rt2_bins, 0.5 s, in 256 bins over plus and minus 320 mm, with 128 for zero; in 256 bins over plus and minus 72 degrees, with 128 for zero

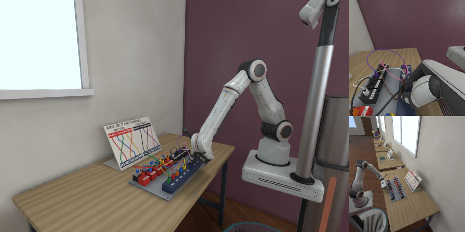R 475 155 80, 58 -19 -79, -30 -95 1, 0, tips 19 52 177, 25 79 178, 9 64 89, -15 61 79, -31 60 72. Base. Camera 69 1027 533, 52 -83 -19, -85 -53 2

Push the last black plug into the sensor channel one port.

0 129 128 126 128 128 128 255 129 130 127 128 126 127 128 128 128 128 128 128 128 128 128 128 128 128
